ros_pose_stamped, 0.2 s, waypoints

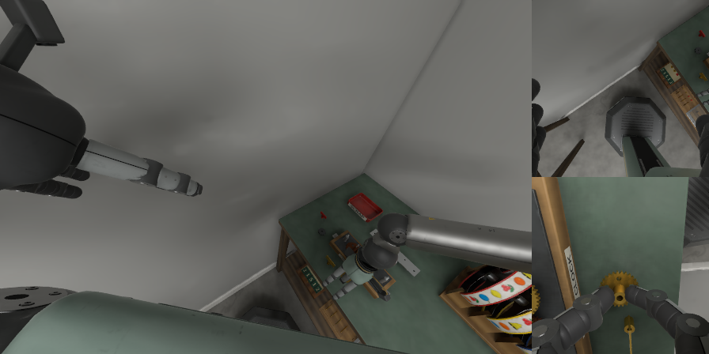R 334 -249 55, 0 0 -100, -64 77 0, 8, tips 0 -14 145, 23 83 143, 0 11 147, -23 87 141. L 243 194 594, 42 0 -91, 0 -100 0, 126, tips 0 76 145, 23 -74 147, 0 -74 147, -23 -74 147. Base. Camera 131 12 752, 66 10 -74, 15 -99 0
right_pose: {position: {x: 0.3338, y: -0.2487, z: 0.0550}, orientation: {x: -0.338, y: 0.941, z: 0.000, w: 0.001}}
right_gripper: {position: 0.0076}
right_thumb: {thumb_x: 0.0000, thumb_y: -0.0142, thumb_z: 0.1449}
right_index: {index_x: 0.0230, index_y: 0.0826, index_z: 0.1427}
right_middle: {middle_x: 0.0000, middle_y: 0.0111, middle_z: 0.1467}
right_ring: {ring_x: -0.0230, ring_y: 0.0870, ring_z: 0.1411}
left_pose: {position: {x: 0.2435, y: 0.1942, z: 0.5935}, orientation: {x: -0.977, y: -0.002, z: -0.215, w: 0.001}}
left_gripper: {position: 0.1261}
left_thumb: {thumb_x: 0.0000, thumb_y: 0.0757, thumb_z: 0.1449}
left_index: {index_x: 0.0230, index_y: -0.0741, index_z: 0.1465}
left_middle: {middle_x: 0.0000, middle_y: -0.0741, middle_z: 0.1465}
left_ring: {ring_x: -0.0230, ring_y: -0.0741, ring_z: 0.1465}
base: {forward: 0.0000, left: 0.0000, turn_left: 0.000}

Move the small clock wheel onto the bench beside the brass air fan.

right_pose: {position: {x: 0.3342, y: -0.2482, z: 0.0535}, orientation: {x: -0.338, y: 0.941, z: 0.001, w: 0.001}}
right_gripper: {position: 0.0000}
right_thumb: {thumb_x: 0.0000, thumb_y: -0.0089, thumb_z: 0.1431}
right_index: {index_x: 0.0230, index_y: 0.0827, index_z: 0.1426}
right_middle: {middle_x: 0.0000, middle_y: 0.0027, middle_z: 0.1437}
right_ring: {ring_x: -0.0230, ring_y: 0.0870, ring_z: 0.1410}
left_pose: {position: {x: 0.2436, y: 0.1943, z: 0.5935}, orientation: {x: -0.977, y: -0.002, z: -0.215, w: 0.001}}
base: {forward: 0.0001, left: -0.0002, turn_left: 0.000}
